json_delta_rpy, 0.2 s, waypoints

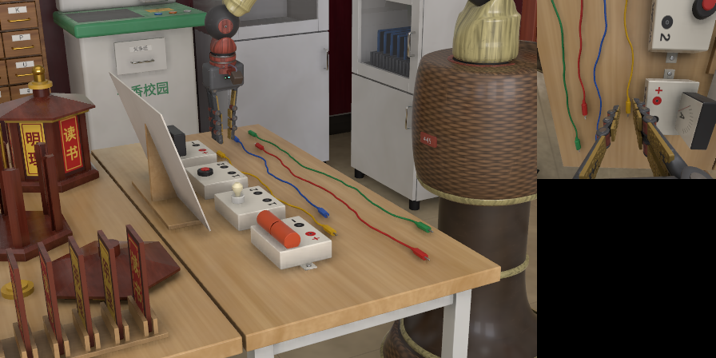R 657 -236 849, -1 -9 -100, 100 3 -1, 25. Camera 1400 1476 1407, -42 -84 -35, -89 46 -3

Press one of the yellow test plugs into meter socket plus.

{"arm": {"position": {"x": -0.6, "y": -0.7, "z": -17.8}, "rotation": {"roll": 0.0, "pitch": -0.7, "yaw": -3.0}, "grip": 0.17}}
